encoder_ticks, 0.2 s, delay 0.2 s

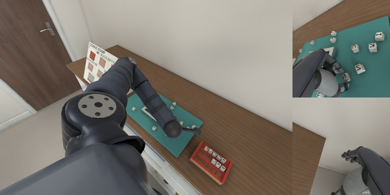R joints 114 52 -75 113 84 -98 61, 486 -199 471, 0 0 -100, 100 0 0, 96, tips 15 -12 123, 21 106 124, 4 106 125, -13 107 122, -28 104 102. L joints 67 57 -113 129 24 -94 136, 379 283 32, 0 0 -100, -67 -75 -1, 10, tips 15 -29 124, 15 -65 126, 6 -43 74, -10 -40 66, -22 -39 59. Torso joints 820. Base. Head 59 47. Camera 92 68 651, 35 58 -73, 85 -52 0
3342,2635,1196,3339,3007,938,2737,96,15,-12,123,21,106,124,4,106,125,-13,107,122,-28,104,102,2814,2695,757,3517,2319,982,3593,10,15,-29,124,15,-65,126,6,-43,74,-10,-40,66,-22,-39,59,820,0,0,2048,2716,2584

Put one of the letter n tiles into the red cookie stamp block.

3342,2635,1196,3339,3007,938,2737,96,15,-12,123,21,106,124,4,106,125,-13,107,122,-28,104,102,2811,2693,756,3512,2316,984,3594,4,15,-33,124,15,-59,126,6,-43,74,-10,-40,65,-22,-39,59,820,0,0,2048,2715,2584
